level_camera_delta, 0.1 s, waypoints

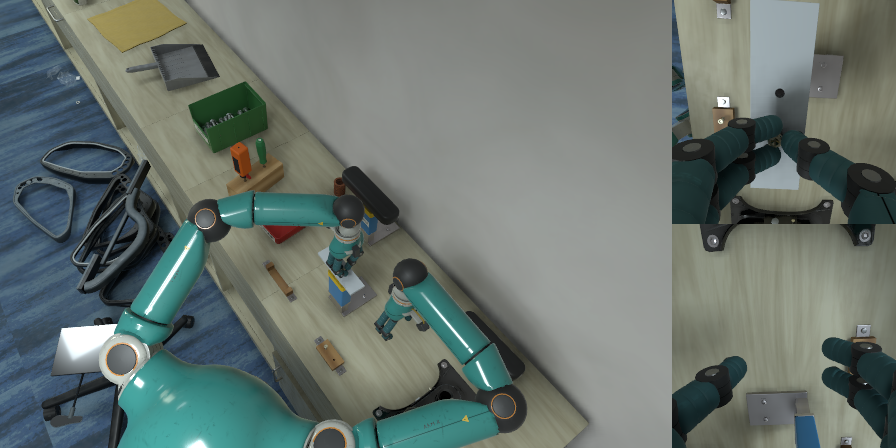R 167 1160 539, 0 100 0, -81 0 -59, 52, tips 0 -35 146, 12 34 147, -12 35 147. L 40 1121 677, 1 100 0, 81 -1 58, 0, tips 0 7 146, 12 -9 147, -12 -9 147. Base. Camera 1355, 1 81 59, 100 -1 0

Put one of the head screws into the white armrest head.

R485510501500501500481t500510500i500489500m500489500 L500500501500500500513t500514501i500487500m500487501 B500500500
